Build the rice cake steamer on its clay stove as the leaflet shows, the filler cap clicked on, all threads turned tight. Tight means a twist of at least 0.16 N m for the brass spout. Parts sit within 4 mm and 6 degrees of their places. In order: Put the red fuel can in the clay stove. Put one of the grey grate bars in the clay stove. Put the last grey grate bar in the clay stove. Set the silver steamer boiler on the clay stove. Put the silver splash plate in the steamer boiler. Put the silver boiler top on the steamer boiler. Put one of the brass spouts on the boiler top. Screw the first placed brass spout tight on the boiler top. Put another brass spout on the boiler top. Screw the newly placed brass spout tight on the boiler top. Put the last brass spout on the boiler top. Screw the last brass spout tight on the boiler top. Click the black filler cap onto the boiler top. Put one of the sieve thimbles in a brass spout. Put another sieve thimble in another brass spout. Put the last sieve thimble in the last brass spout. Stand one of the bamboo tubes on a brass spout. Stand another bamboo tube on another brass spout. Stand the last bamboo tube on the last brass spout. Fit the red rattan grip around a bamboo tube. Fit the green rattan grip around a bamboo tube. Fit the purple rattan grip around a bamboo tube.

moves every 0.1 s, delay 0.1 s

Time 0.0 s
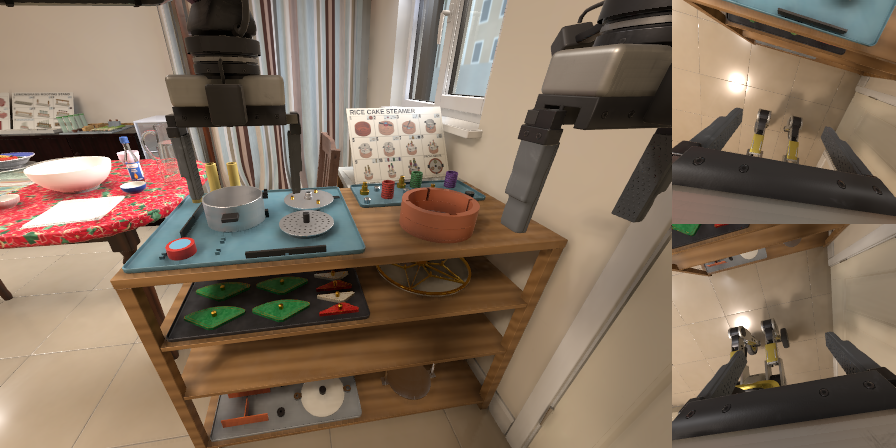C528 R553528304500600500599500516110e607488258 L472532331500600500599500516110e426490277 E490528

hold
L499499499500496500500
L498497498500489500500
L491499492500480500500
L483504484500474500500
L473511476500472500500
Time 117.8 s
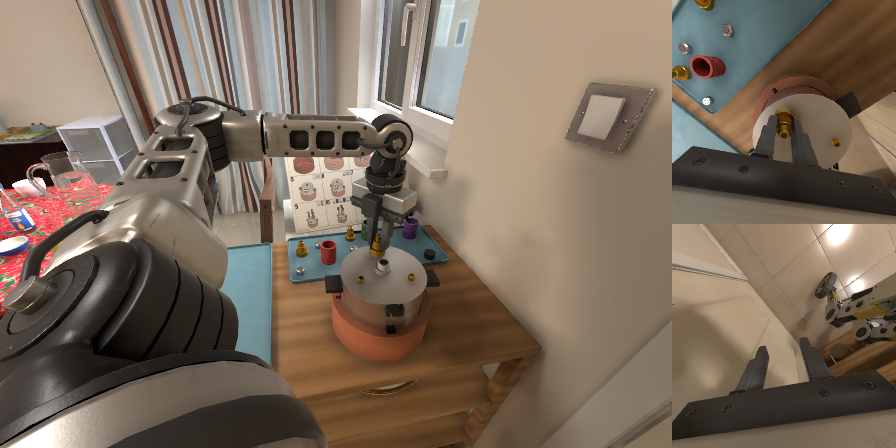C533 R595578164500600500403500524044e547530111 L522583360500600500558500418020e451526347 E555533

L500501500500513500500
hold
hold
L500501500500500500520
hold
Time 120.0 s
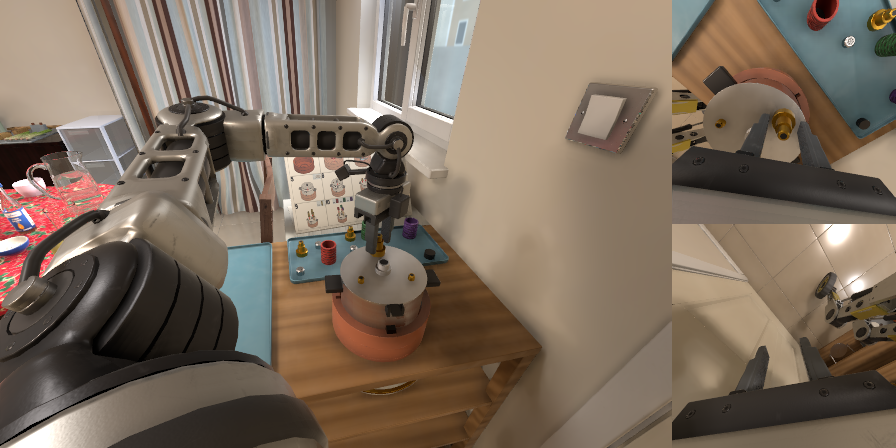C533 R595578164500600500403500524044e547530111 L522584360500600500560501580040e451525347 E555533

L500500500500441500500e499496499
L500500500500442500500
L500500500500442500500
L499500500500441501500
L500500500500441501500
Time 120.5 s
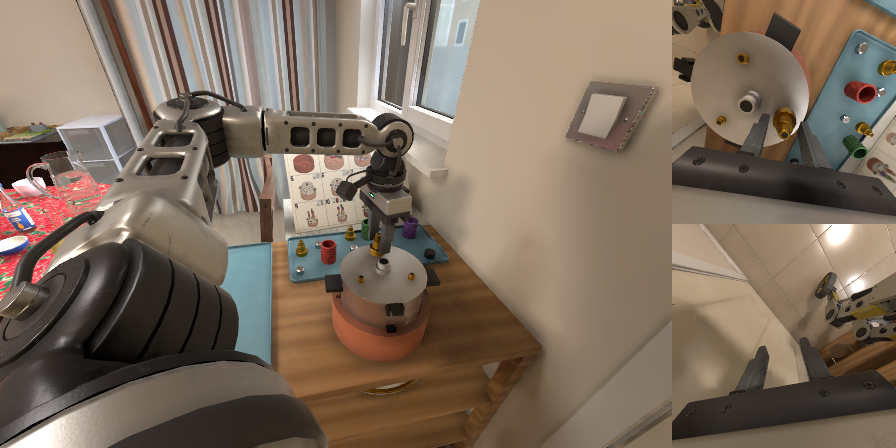C533 R595577164500600500403500524044e547530111 L522583360500600499457501590040e451524347 E555533

L500500500501442500500e501498500
L500500500501442500500
L500500500500441500500
L500501500500441500500
L500500500500441500500e501498500
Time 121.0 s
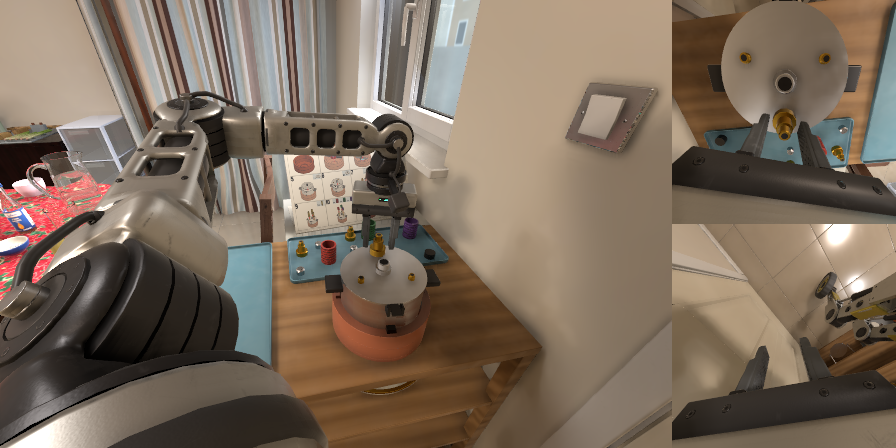C533 R595578164500600500403500524044e547530111 L522583360500600500400500504040e451524347 E555533

L500500500500442500500
L500500500500442500500
L500500500500441500500e502498500
L500500500500445500500
L500499500500465500500
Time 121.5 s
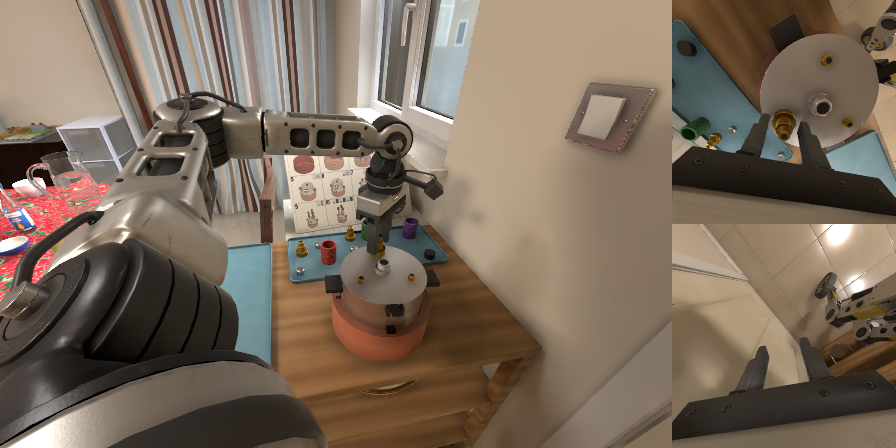C533 R595578164500600500403500524044e547530111 L522584360500600500459500409040e451524347 E555533

hold
hold
hold
L500501500500500500460
hold
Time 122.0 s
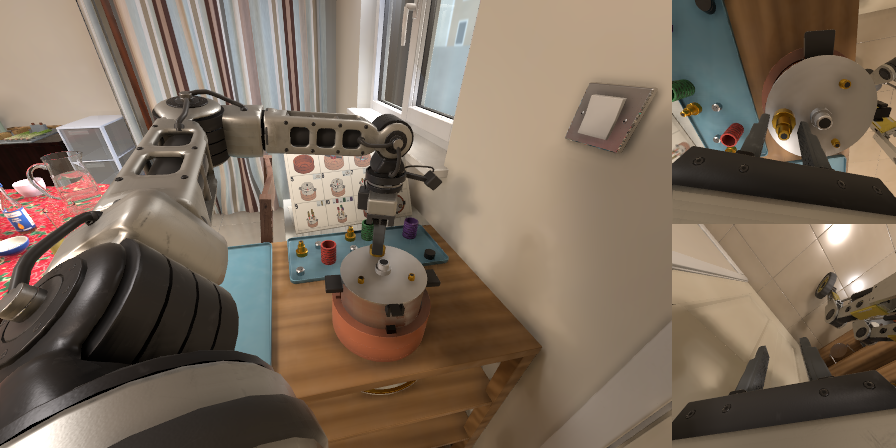C533 R595578164500600500403500524044e547530111 L522583360500600500479500402040e451524347 E555533

L500500500
hold
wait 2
L500500500500513500500
L501501501500537500500
L501502501500554500500e501499500
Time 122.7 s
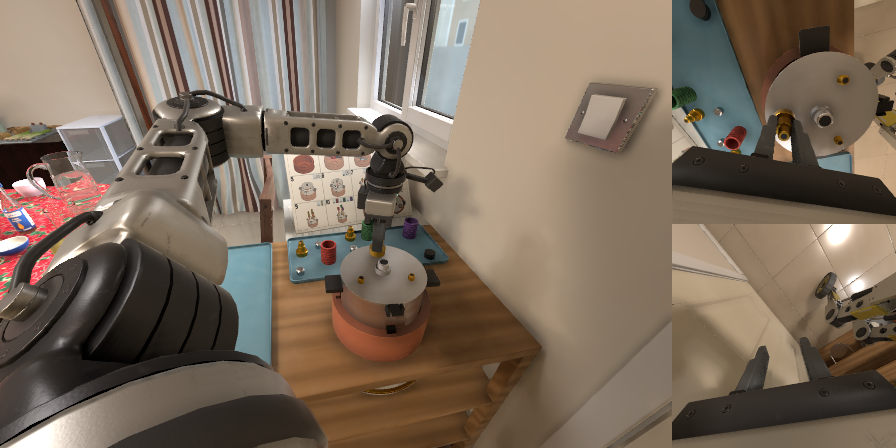C533 R595578164500600500403500524044e547530111 L522584360500600500465500406020e451524347 E555533

L500502500500558500500
L500502500500559500500
L500502500499559500500
L500502500499559500500e500499500
L500502500500559500500
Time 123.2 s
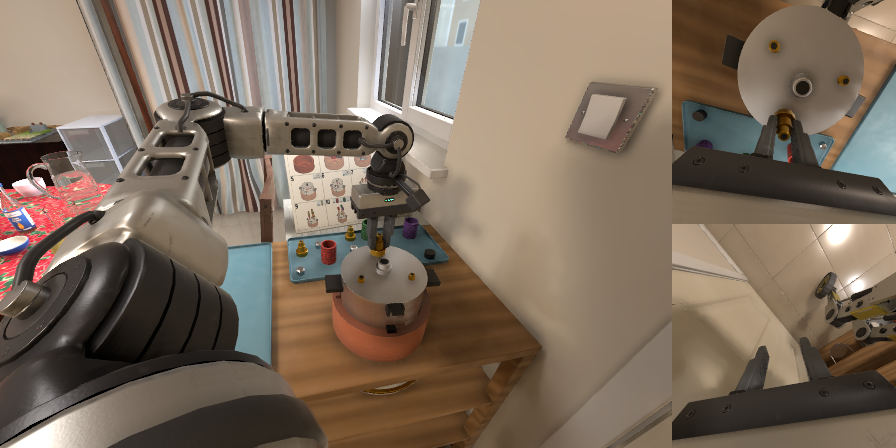C533 R595578164500600500403500524044e547530111 L522584361500600500401500487020e451524347 E555533

L500502500500559500500
L500502500499559500500
L500502500499559500500
L500502500500559500500e501499500
L500502500500559500500
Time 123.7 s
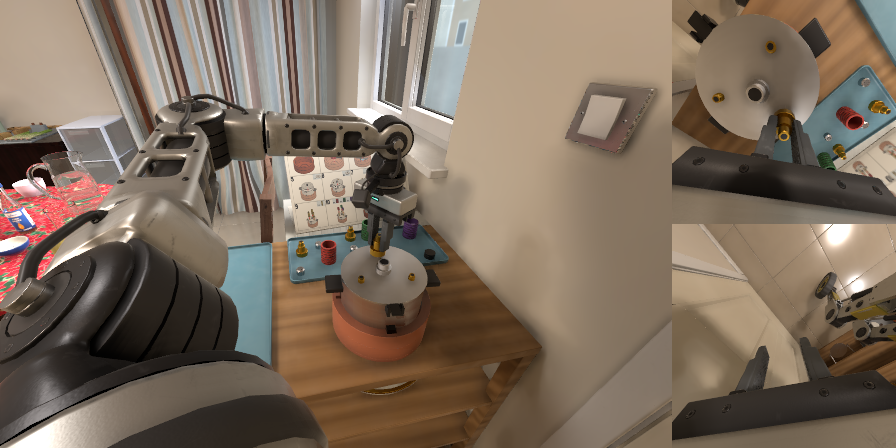C533 R595578164500600500403500524044e547530111 L522584361500600500442500582020e451525347 E555533

L500502500499559500500
L500502500499559500500
L500502500499560500500e500500500
L500503500499560500500
L500506500499559500500
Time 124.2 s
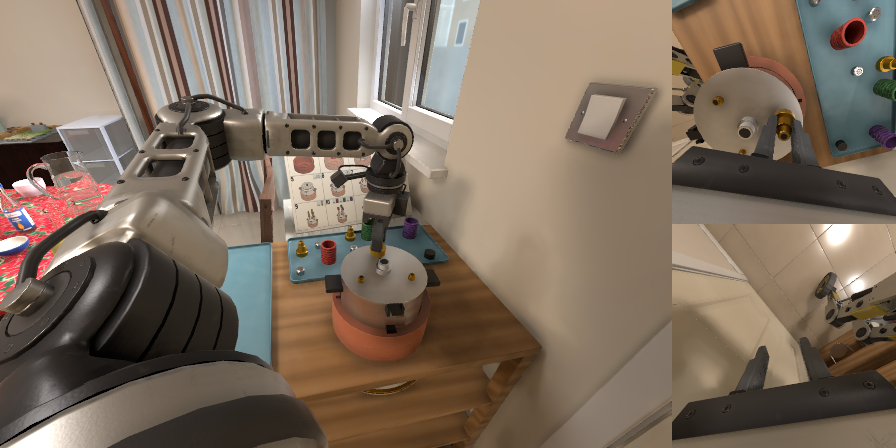C533 R595578164500600500403500524044e547530111 L522584361500600500547500588020e451525347 E555533

L500507500499559500500
L500507500499559500500e500500500
L500507500499559500500e500499500
L500507500499559500500e499501500
L500507500499555500500e499502500
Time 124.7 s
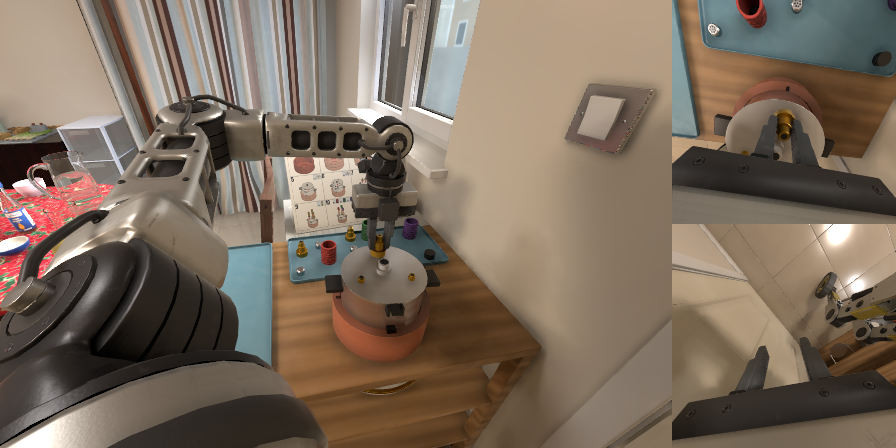C533 R595578164500600500403500524044e547530112 L522584361500600500600500499020e451525348 E555533

L500507500499547500500
L500507500499539500500
L500507500500533500500
L500506500500523500500
L499506499500511501500
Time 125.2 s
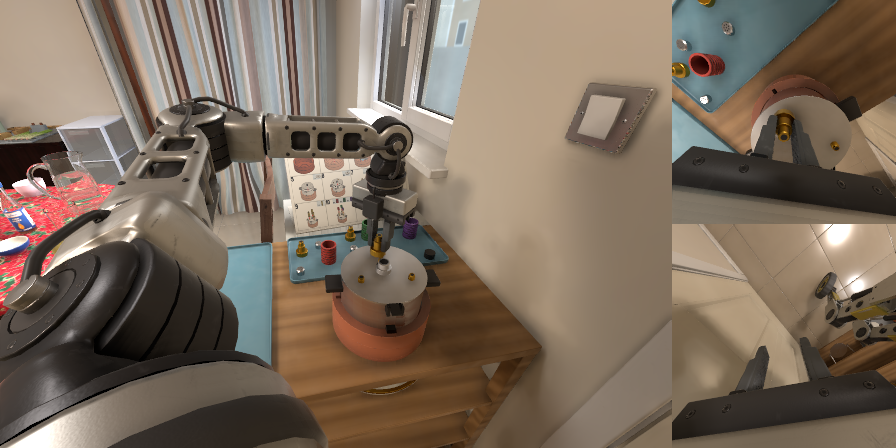C533 R595578164500600500403500524044e547530111 L522584361500600500571500430021e451526348 E555533

hold
hold
L499505500499503500500
L500505500499506500500
L499505500499507500500
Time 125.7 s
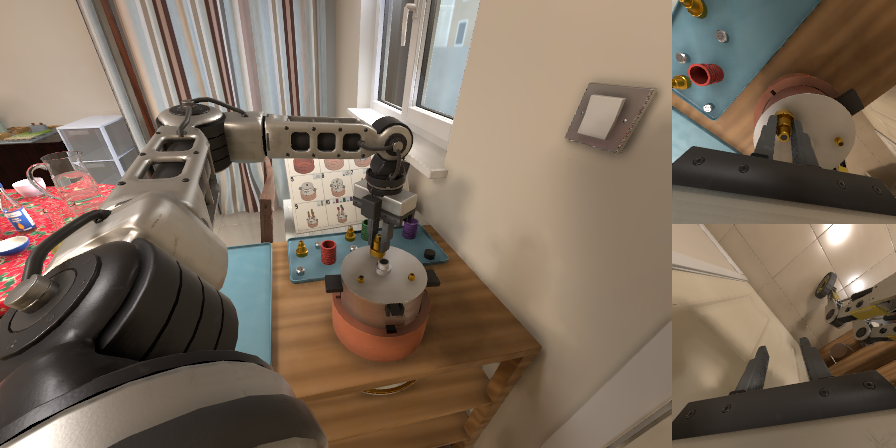C533 R595578164500600500403500524044e547530111 L522584361500600500567499426020e451526348 E555533

L499505499500507501500
L499505499500505501500
L499505500500504500500
L499505500499503500500
L499505500499503501500
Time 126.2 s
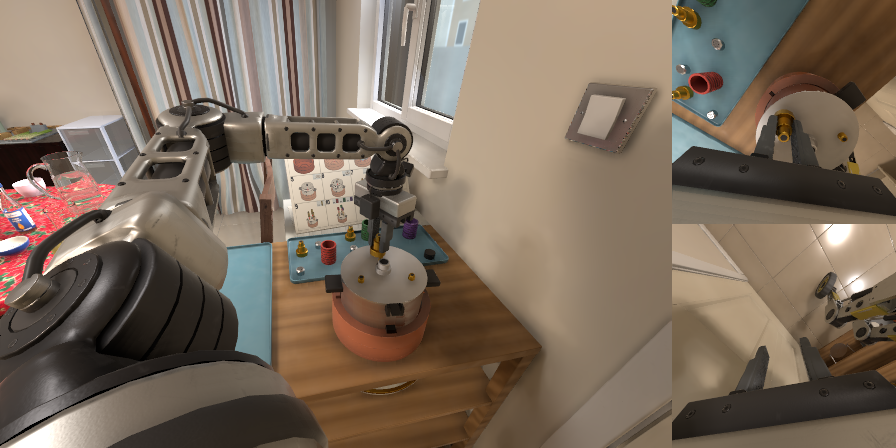C533 R595578164500600500403500524044e547530111 L522584361501600500560500420020e451526348 E555533

L500500500500499500500
hold
hold
hold
hold
L500500500500500500520
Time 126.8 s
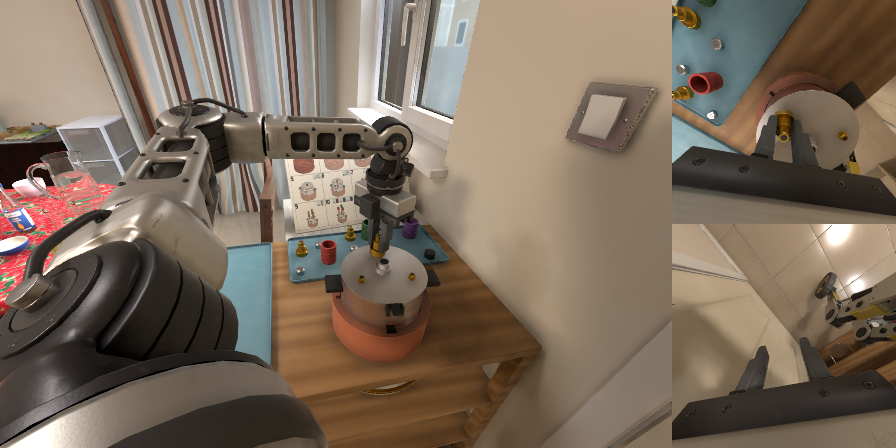C533 R595578164500600500403500524044e547530111 L522584361500600500560500420020e451526347 E555533

hold
hold
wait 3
L500495500
L500482500
L500471501500495500500
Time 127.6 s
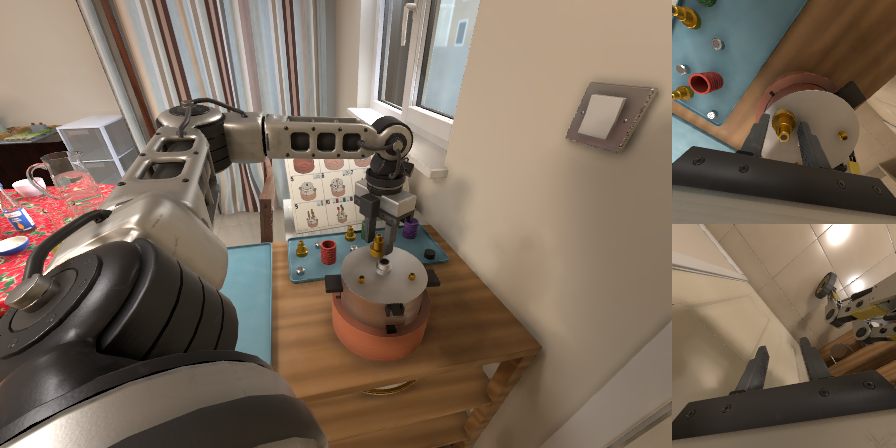C533 R595578164500600500403500524044e547530111 L522583361500600500560500420040e451526347 E555533

L500468501500486500500
L498474503500477500500
L492486507500470500500
L484500514500467500500
L475513523500466500500
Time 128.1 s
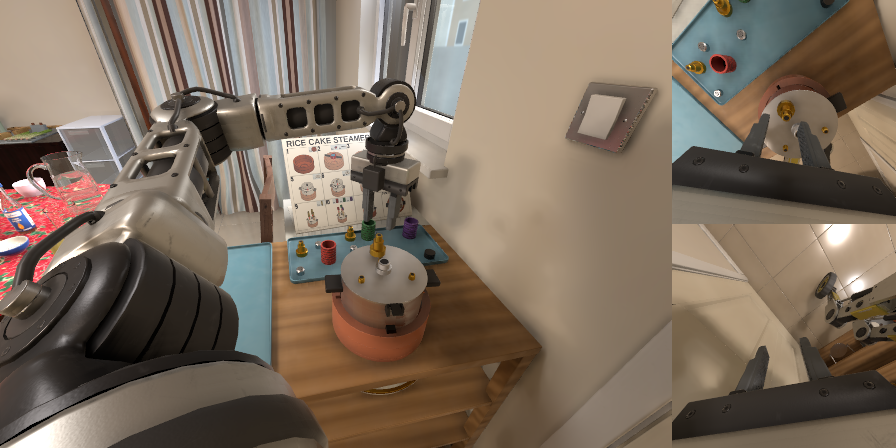C533 R595578164500600500403500524044e547530111 L521570362501600500582500442040e450524347 E555533

L469522529500466500500
L466526531500467500500
L466528531500468500500
L468527529500468500500
L469526528500467500500
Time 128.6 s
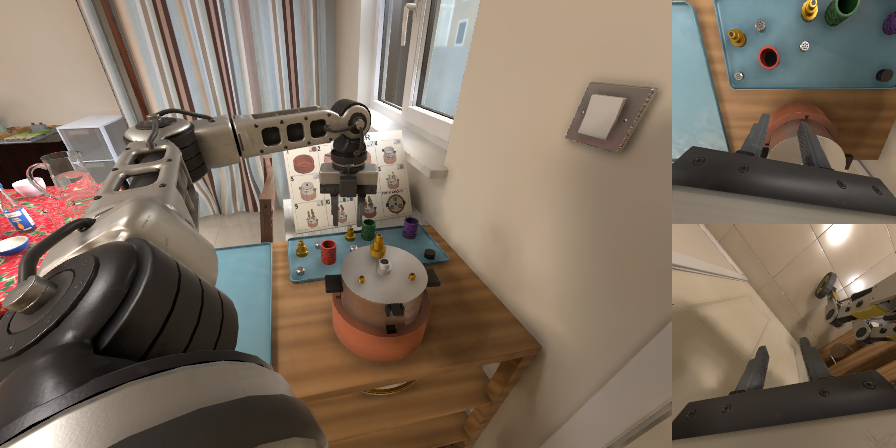C533 R595578164500600500403500524044e547530111 L503583379501600500600499507040e439532344 E555533

L470525528500467501500
L469526528500467501500
L469527529501469500500
L468528530501470500500
L468527530501470500500
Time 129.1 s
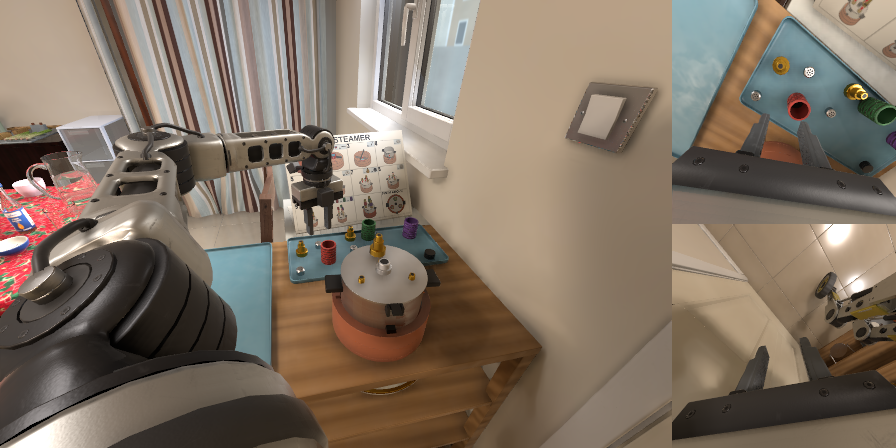C533 R595578164500600500403500524044e547530111 L487597394500600500578500563040e437534343 E555533

L473522524500472500500e506499503
Re500497501 L485513514500478500500e505497502
L495505506501485500500
L499501502501493500500
hold
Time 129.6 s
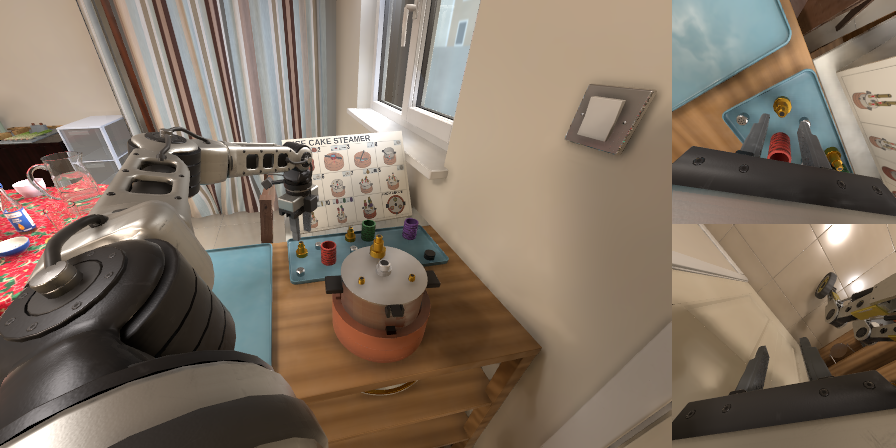C533 R595578164500600500403500524044e547530111 L477606403500600500546500589040e439535344 E555533

hold
hold
Re501508500 L499508498e498508499
L497517497
L497521498
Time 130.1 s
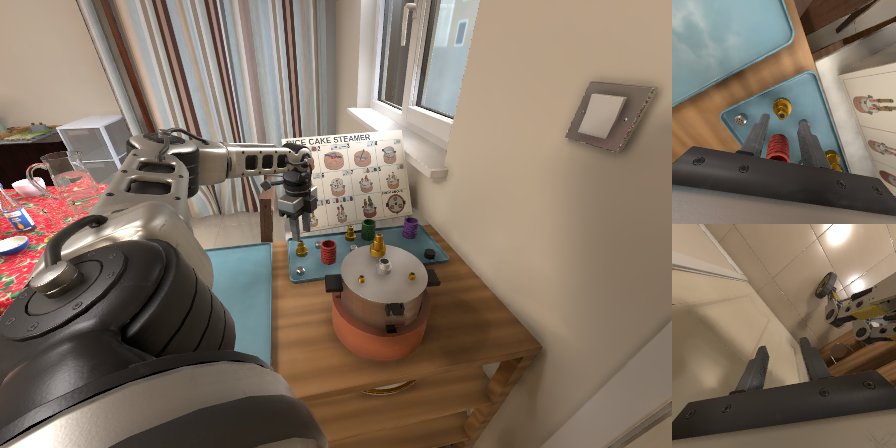C533 R595576164500600500403500524044e547530111 L477607402500600500546500589040e438535343 E555533

L499520499
L500519500
L500516500500501500500
L500510500
hold
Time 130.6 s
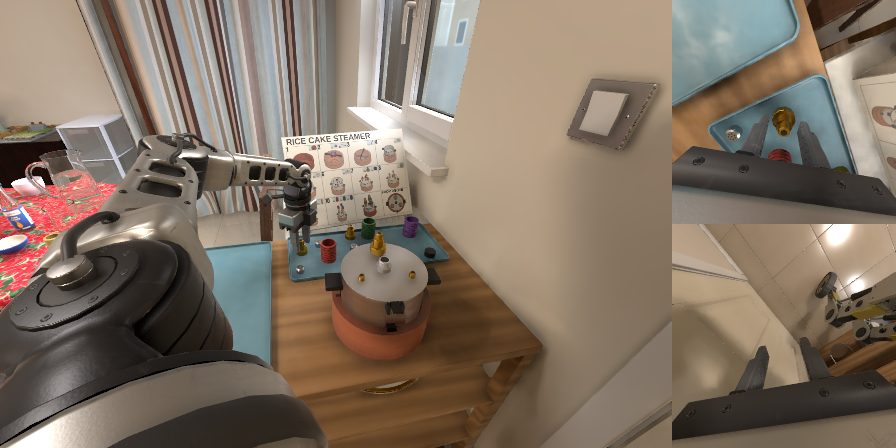C533 R595576164500600500403500524044e547530111 L476616402500600500547500588040e440536344 E555533

hold
hold
L500500500500500500460
hold
hold
hold
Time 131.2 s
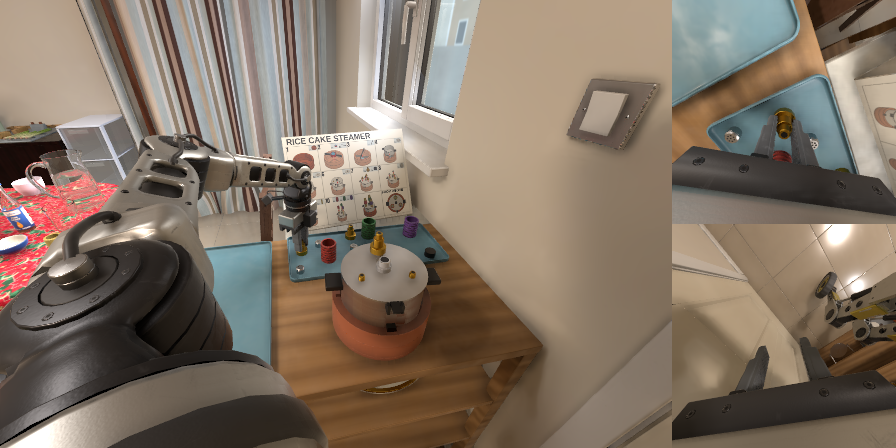C533 R595577164500600500403500524044e547530111 L476616402500600500547500588020e441536344 E555533

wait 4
L500493500500498500500
L500482500500496500500
L502478499500488500500
L505482498500478500500
L512486495500470500500
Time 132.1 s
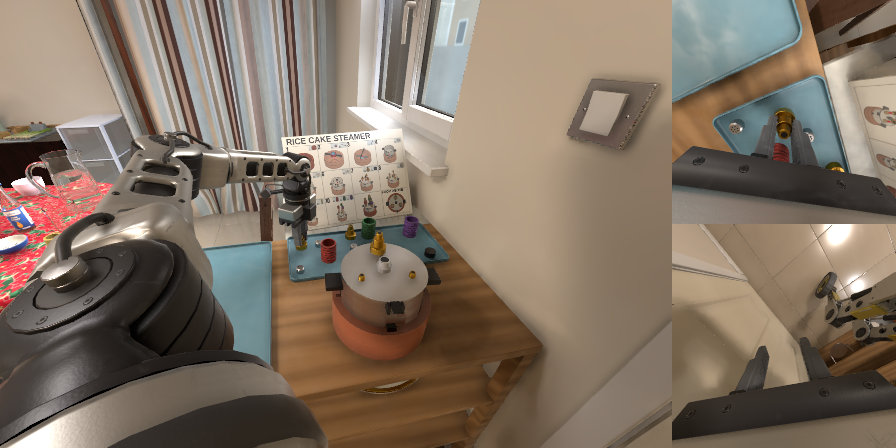C533 R595577164500600500403500524044e547530111 L477610402500600500535500594020e439535344 E555533

L521485491500467500500
L530482486500467500500
L539478482500467500500
L542477481500466500500
L538479483500466500500e515491505
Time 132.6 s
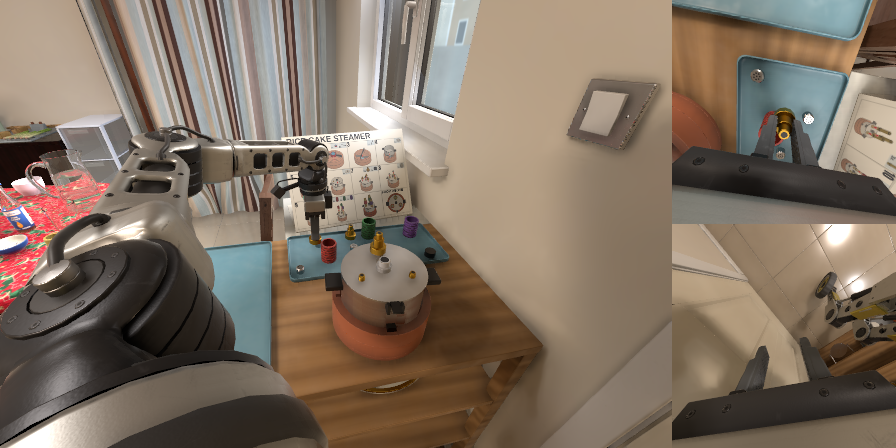C533 R595576164500600500403500524044e547530111 L489601396500600500482500598020e440534344 E555533

L534482484500466500500e515489505
L532483485500466500500
L531484486500466500500
L531484486500466500500
L531483486500466500500
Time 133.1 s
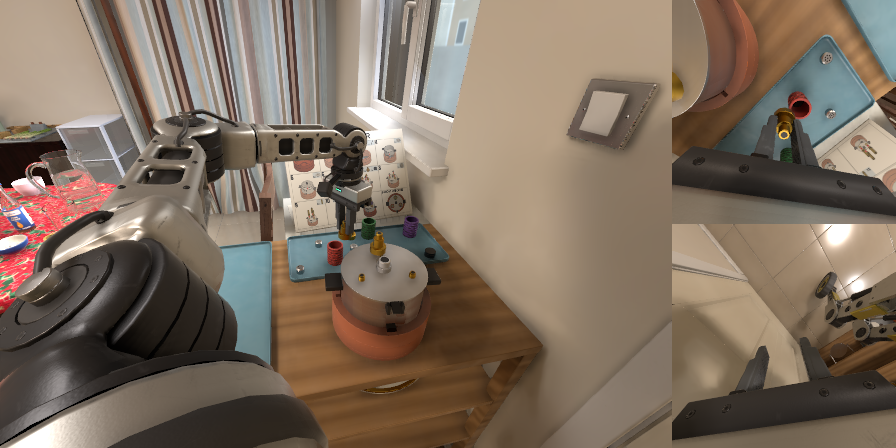C533 R595577164500600500403500524044e547530111 L508592387499600500427499569020e449530347 E555533

L531483486500466500500
L531484485500467500500
L530484484500467500500e521488502
L528484483500466500500e519489501
L526485481500466500500e517489500
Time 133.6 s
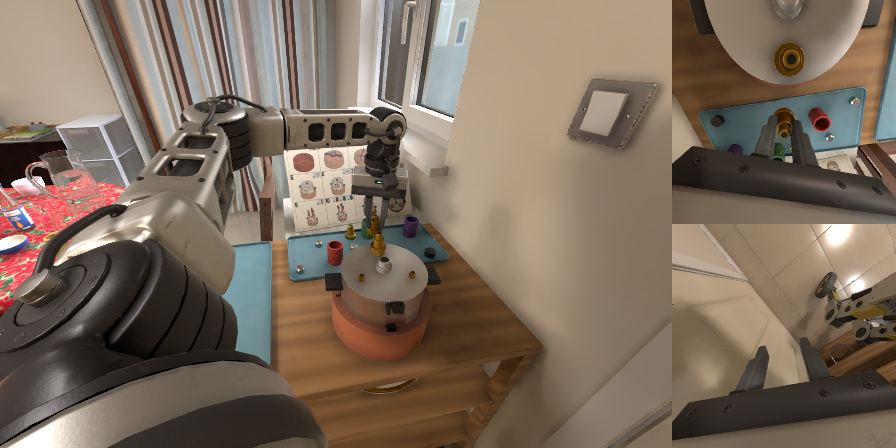C533 R595577164500600500403500524044e547530111 L524583379499600500401499513020e459525349 E555533

L523486476500469500500
L521484470500475500500
L517484460500483500500
L511485449500492499500
L505489442
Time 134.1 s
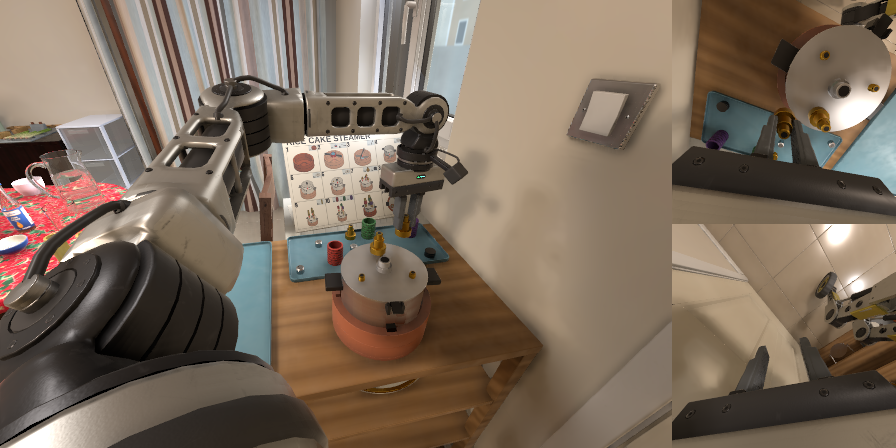C533 R595577164500600500403500524044e547530111 L536575364499600500407499464020e466520348 E555533

L500496442
L499505453e500496499
L499514472e502500500
L500515488e501503501
L500508496e501501500
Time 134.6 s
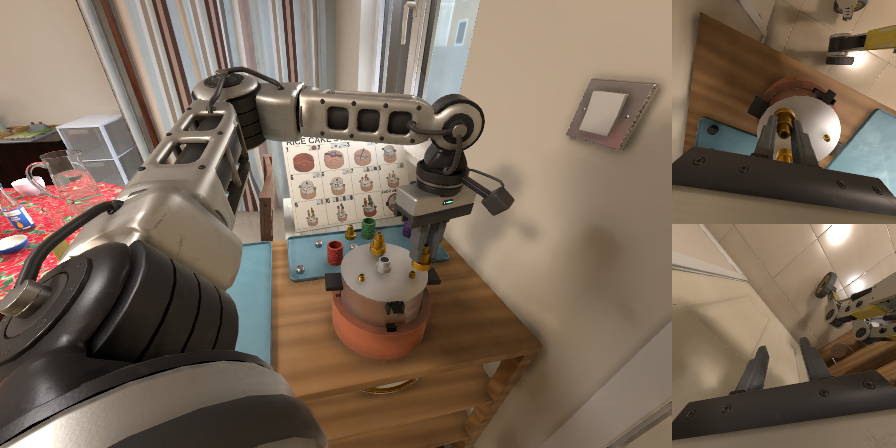C533 R595577164500600500403500524044e547530111 L537575339500600500407500463020e466518348 E555533

hold
hold
hold
L499500502
L498501503
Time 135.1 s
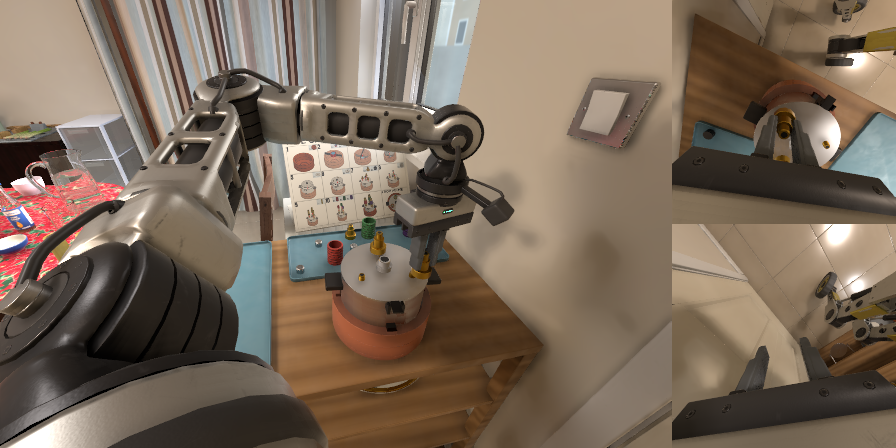C533 R595576164500600500403500524044e547530111 L537576338500600500407500463020e466518348 E555533

L497501504
L497501505
L497500505
L497501505
L498501504
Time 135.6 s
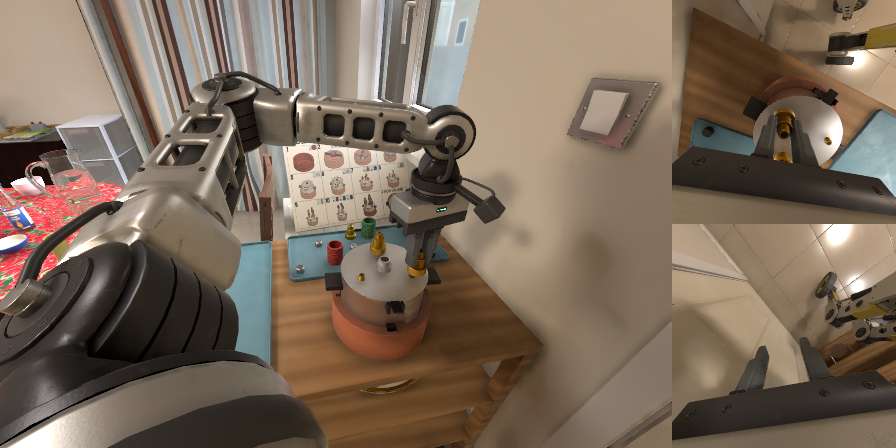C533 R595576164500600500403500524044e547530111 L535577340500600500407500463020e464519348 E555533

L498503503
L499504502
L500504501
L500504500
L500505499
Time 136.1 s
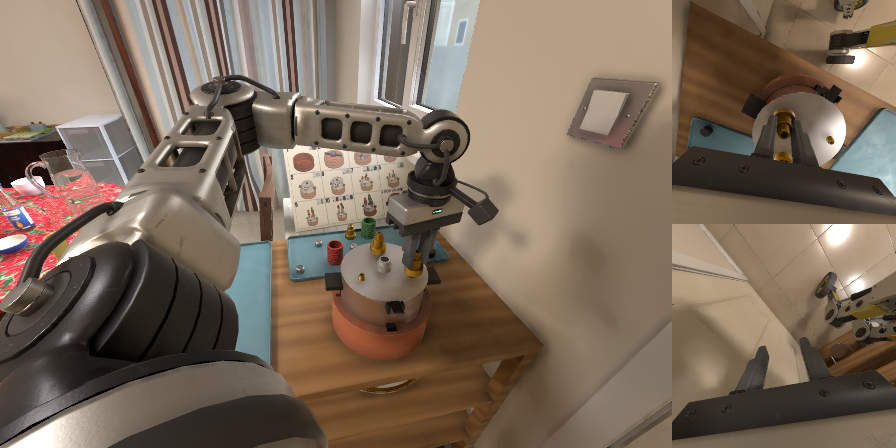C533 R595576164500600500403500524044e547530111 L535579341500600500407500463020e463520348 E555533

L500505499
L500505500
L500504500
hold
hold
L500500500
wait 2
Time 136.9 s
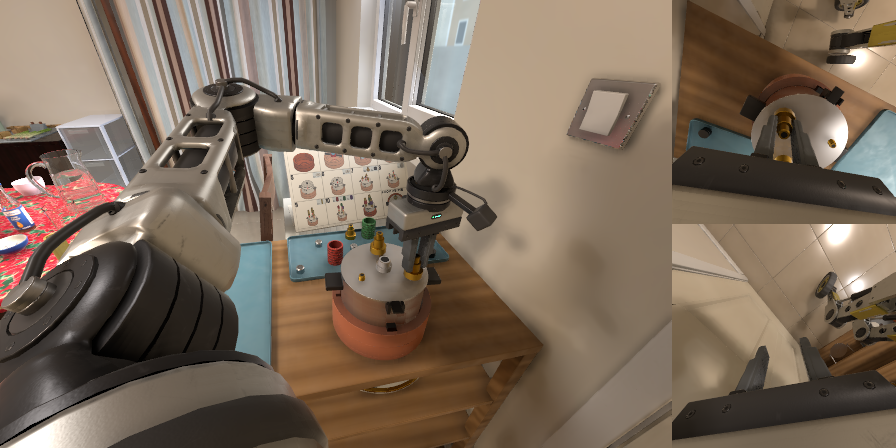C533 R595576164500600500403500524044e547530111 L535581341500600500407500463020e463520348 E555533

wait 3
L500501500499522500500
L500502500499545500500
L500502500499555500500
L500502500499556500500e501500500
L500502500500556500500
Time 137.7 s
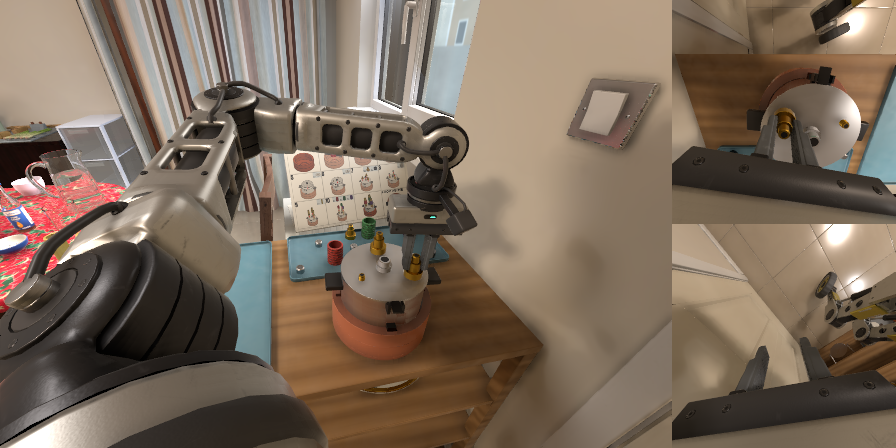C533 R595576164500600500403500524044e547530111 L535581341500600499401500514020e464521349 E555533

L500502500500556500500
L499502500499556500500
L499502500499556499500
L499502500499556499500e499501500
L499502500499556500500
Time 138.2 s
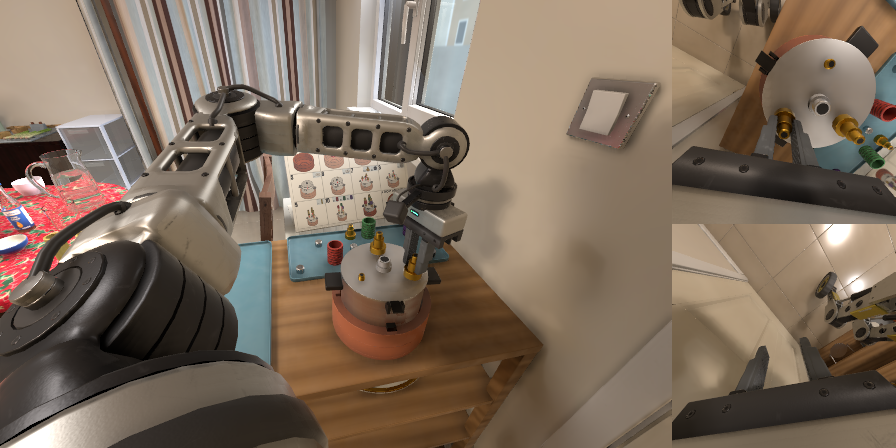C533 R595576164500600500403500524044e547530111 L535581341500600500462500592020e463523349 E555533

L499502500499556500500
L499502500499556500500
L499502500499556500500
L499502500499556500500e499500500
L499502501499556500500
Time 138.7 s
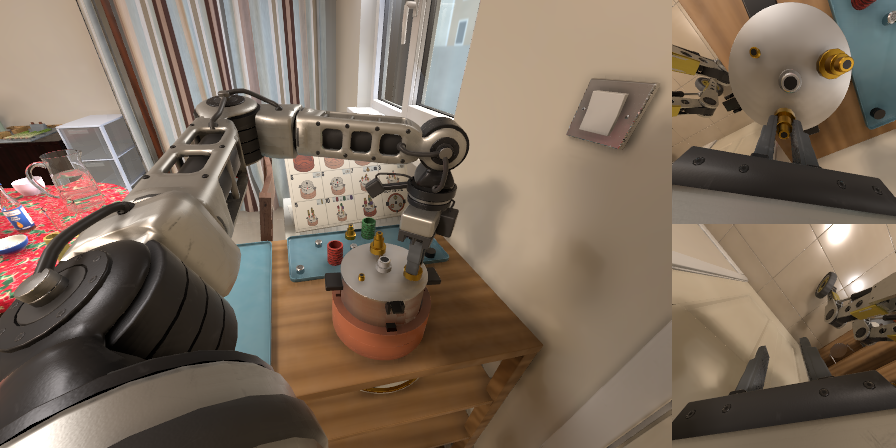C533 R595576164500600500403500524044e547530111 L535581341500600500568501573020e463524349 E555533

L500502501499555500500
L500502501499555500500
L500502501499556500500
L500501501499556500500e499500500
L500501501500556499500
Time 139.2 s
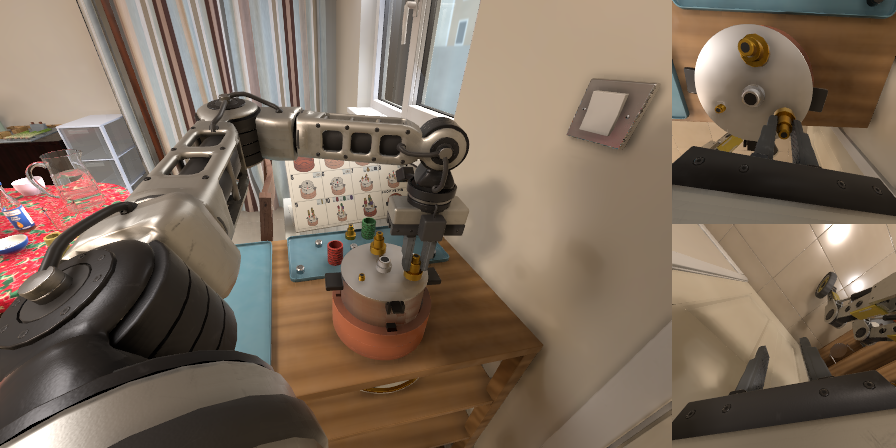C533 R595576164500600500403500524044e547530111 L535581341499600499598501479020e464525349 E555533

L500501501500556499500
L500501500500556499500
L500501500499556500500e501499500
L500501500499552500500
L500501500500533499500
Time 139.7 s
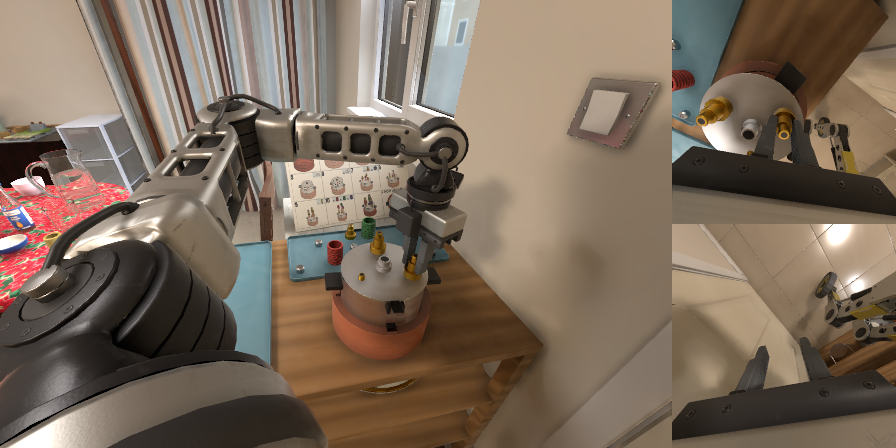C533 R595576164500600500403500524044e547530111 L535581341499600499541500409020e464525349 E555533

hold
L500501500499502500500
hold
hold
L500502500500500500520
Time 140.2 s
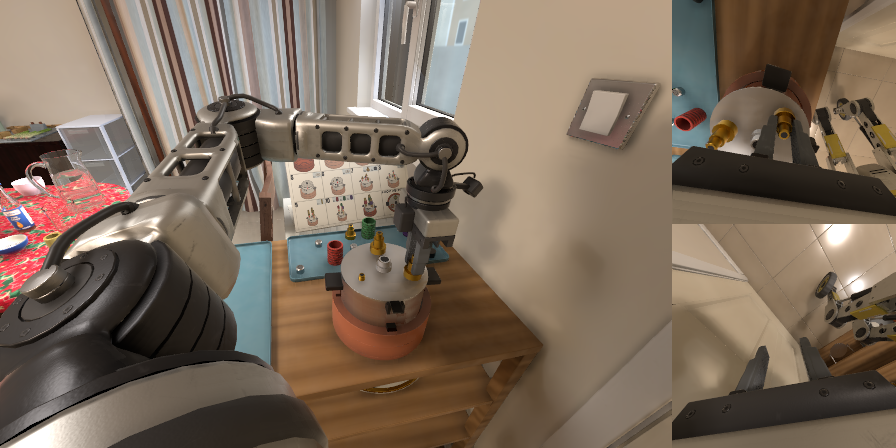C533 R595576164500600500403500524044e547530111 L535581341499600499513500401020e463525349 E555533

hold
hold
hold
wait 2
L500499500500495500500
L500500500500475500500
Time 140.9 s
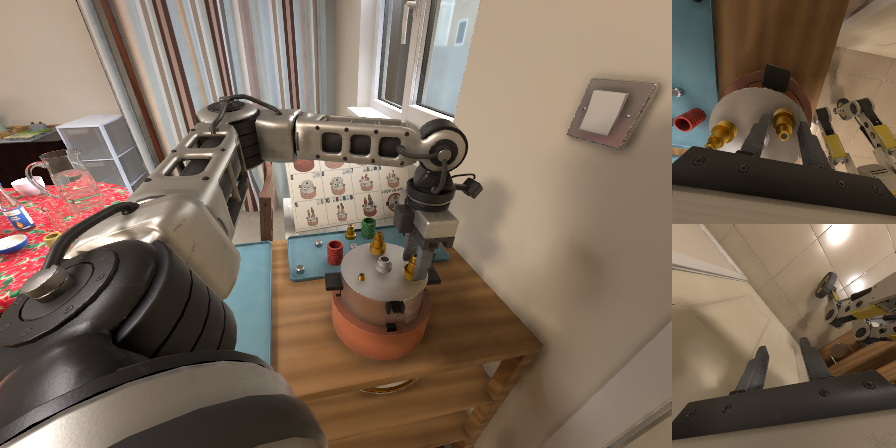C533 R595576164500600500403500524044e547530111 L535582341499600499513500401040e463525349 E555533

L501500499500454500500
L501500499500444500500e499498500
L500500500500442500500
L500500500500441500500
L500500500500441500500e501496499
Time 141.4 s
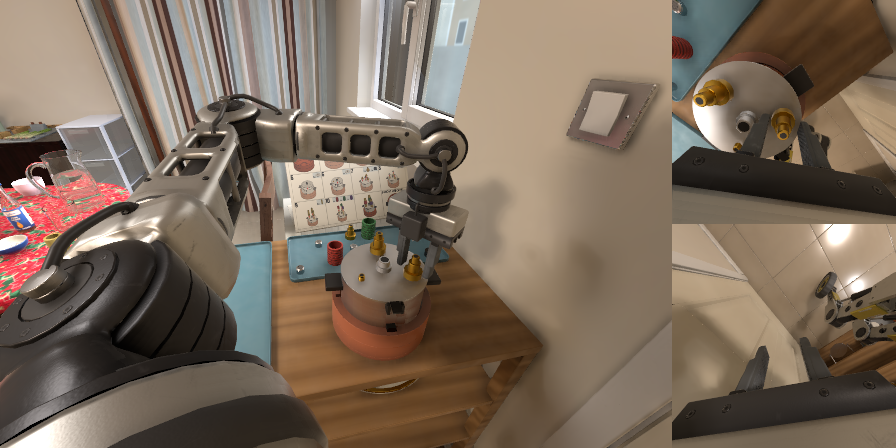C533 R595577164500600500403500524044e547530111 L535582341500600499585500448040e463526349 E555533

L500500500500441500500
L500499500500441500500
L500500500500441500500
L500500500500441500500
L500500500500441500500e501495499
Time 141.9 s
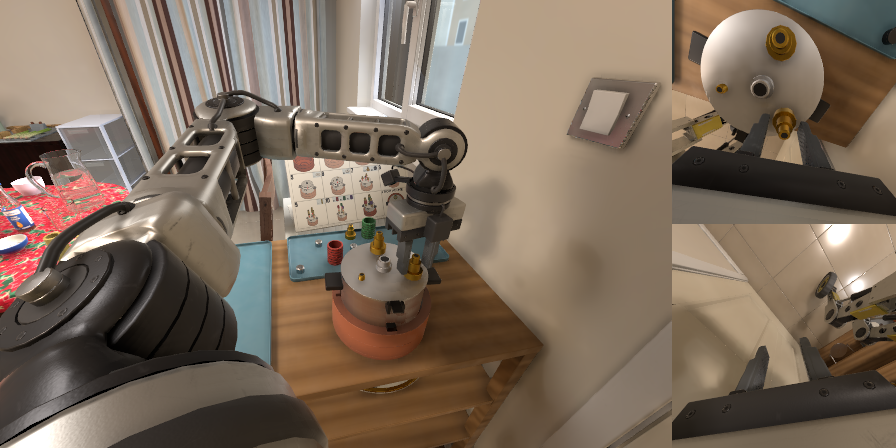C533 R595576164500600500403500524044e547530111 L535581341500600500585500552040e463524349 E555533

L500500500500441501500
L500500500500441500500
L500500500500441500500
L500500500500441500500
L500500500500441500500e502495499
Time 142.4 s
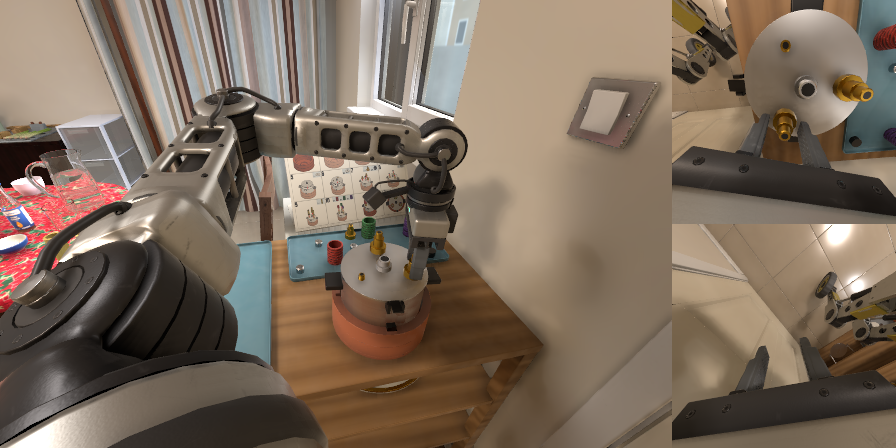C533 R595576164500600500403500524044e547530111 L535581341500600500504500600040e463523349 E555533

L500500500500441500500
L500500500500441500500
L500500500500441500500
L500500500500441500500
L500500500500442500500e501495499
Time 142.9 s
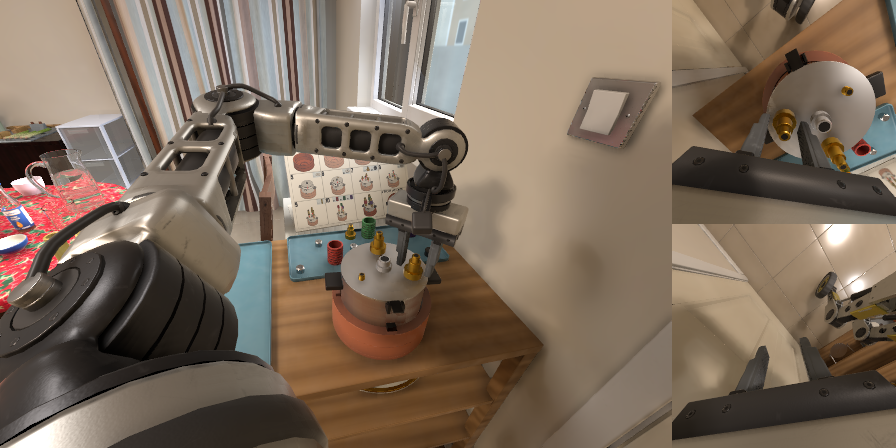C533 R595576164500600500403500524044e547530111 L535581341500600500413500549040e463522349 E555533

L500500500499442500500
L500500500499441500500
L499500500500441501500
L500500500500441501500e501497500
L500500500500445500500
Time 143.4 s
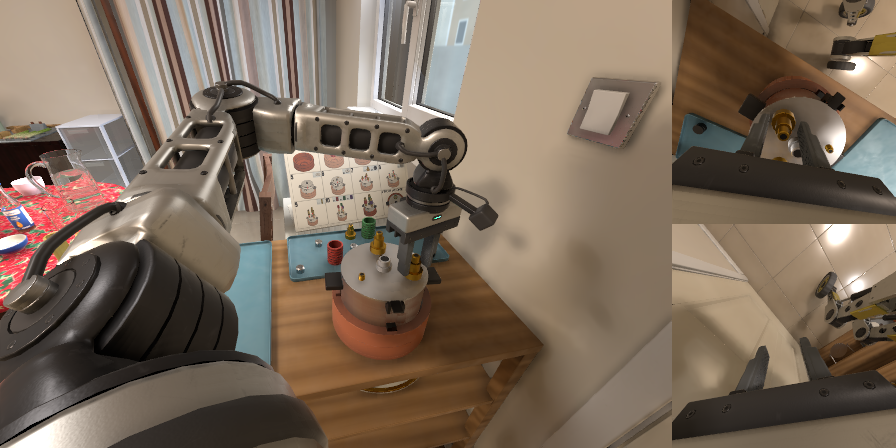C533 R595576164500600500403500524044e547530111 L535581341500600500422500437040e463520349 E555533

L500500500500465500500
L500500500500487500500
hold
L500500500
L500500500500500500460
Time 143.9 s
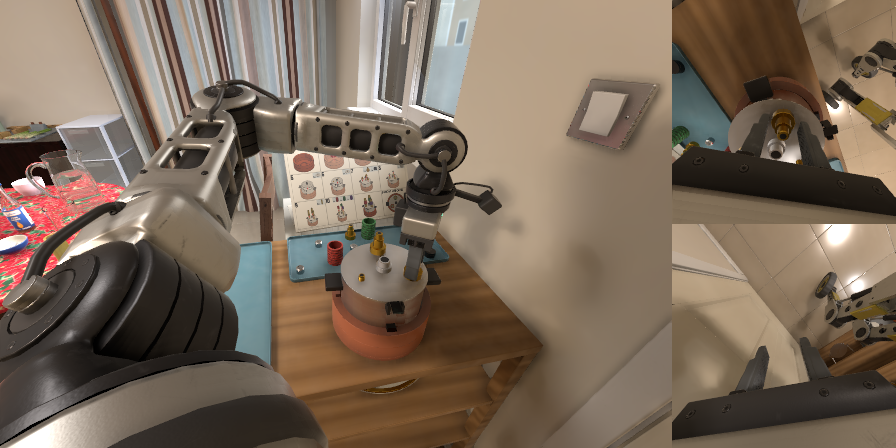C533 R595577164500600500403500524044e547530111 L535582341500600500455500411040e463521349 E555533

hold
hold
hold
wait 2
L500500500500505500500
L500501500500525500500
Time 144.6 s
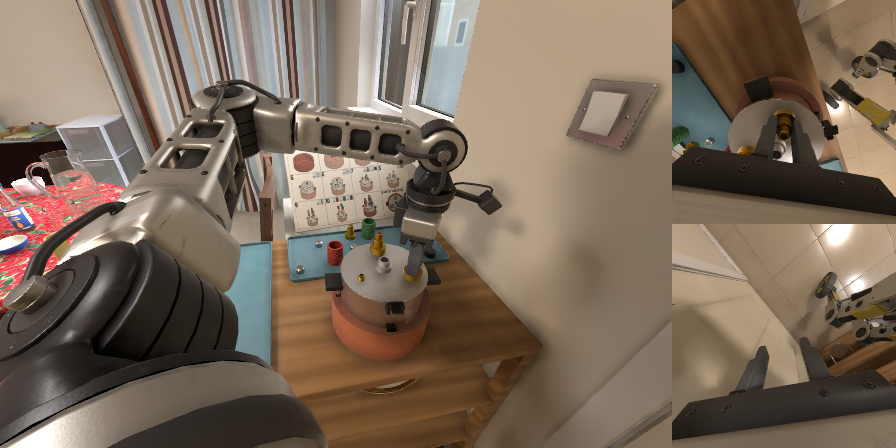C533 R595577164500600500403500524044e547530111 L535582341500600500455500411020e463521349 E555533

L499501500500547500500e500501500
L499501500500557500500
L500501500500559500500
L500501501500559500500e501501500
L500501501500559500500
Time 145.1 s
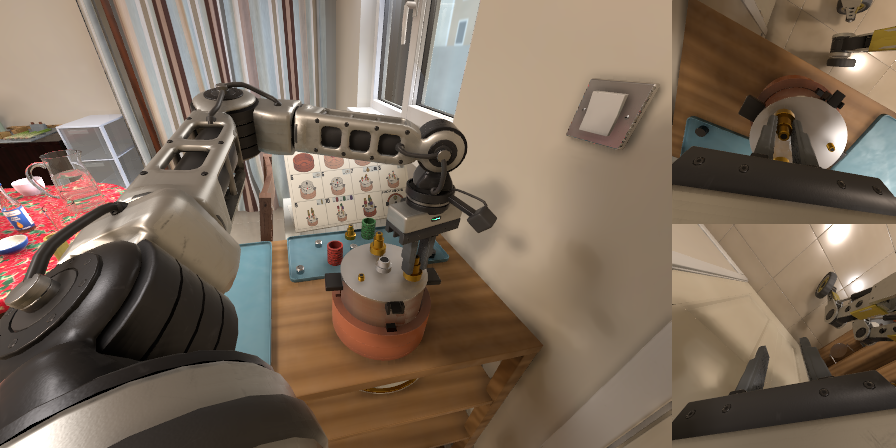C533 R595577164500600500403500524044e547530111 L535582341500600500405500469020e463522349 E555533

L500501501500559500500
L500501500500559500500
L500501500500559500500e500500500
L500501500500560500500
L500501500500560500500
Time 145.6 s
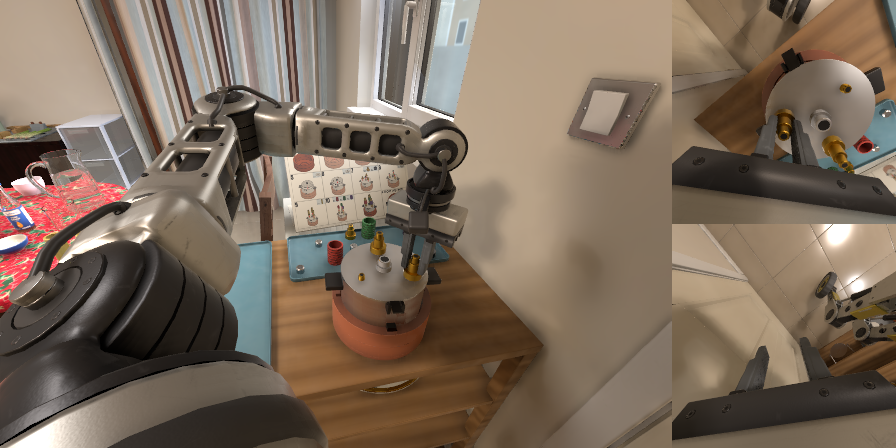C533 R595576164500600500403500524044e547530111 L535581341500600500429500570020e463522349 E555533

L500501500500559500500
L500501500500559500500e500500500
L501501500499559500500
L501501500499559500500
L500501500500559500500
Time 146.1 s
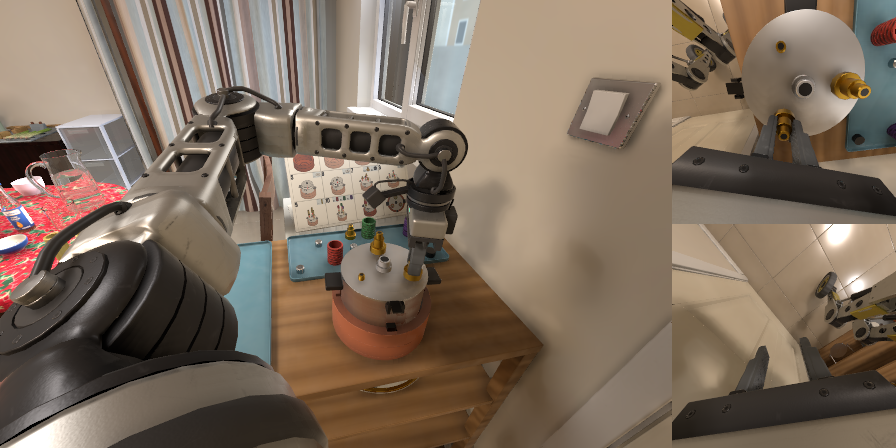C533 R595576164500600500403500524044e547530111 L535581341500600500530500595020e463523349 E555533

L500501499499559500500e500500500
L500501499499559500500
L500501499499560500500
L500500500499559500500
L500500500499559500500
